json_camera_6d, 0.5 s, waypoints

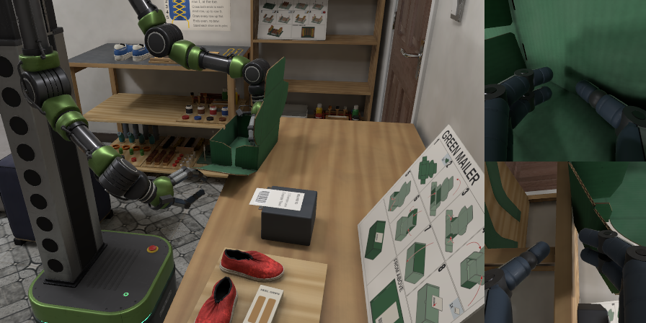R -119 65 1185, 83 -17 52, 6 -92 -39, 31, tips 0 -25 146, 12 23 146, -12 23 146. L 52 -51 1343, -9 96 -27, 37 29 88, 24, tips 0 20 145, 12 -21 146, -12 -21 147. Base. Camera 1378, -1 -90 -44
{"right": {"position": [-0.119, 0.065, 1.185], "rotation": [-0.547, -0.359, 0.757, 0.063, -0.919, -0.390], "gripper": 0.031, "thumb": [0.000, -0.025, 0.146], "index": [0.012, 0.023, 0.146], "middle": [-0.012, 0.023, 0.146]}, "left": {"position": [0.052, -0.051, 1.343], "rotation": [-0.925, 0.025, 0.380, 0.371, 0.286, 0.884], "gripper": 0.024, "thumb": [0.000, 0.020, 0.145], "index": [0.012, -0.021, 0.146], "middle": [-0.012, -0.021, 0.147]}, "base": [0.000, 0.000, 0.000]}

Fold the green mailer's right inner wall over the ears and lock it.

{"right": {"position": [-0.086, -0.010, 1.180], "rotation": [-0.810, -0.200, 0.551, 0.009, -0.944, -0.329], "gripper": 0.032, "thumb": [0.000, -0.025, 0.146], "index": [0.012, 0.024, 0.147], "middle": [-0.012, 0.024, 0.146]}, "left": {"position": [0.049, -0.041, 1.348], "rotation": [-0.926, 0.017, 0.376, 0.365, 0.289, 0.885], "gripper": 0.055, "thumb": [0.000, 0.052, 0.148], "index": [0.012, -0.022, 0.147], "middle": [-0.012, -0.022, 0.147]}, "base": [0.000, 0.000, 0.000]}
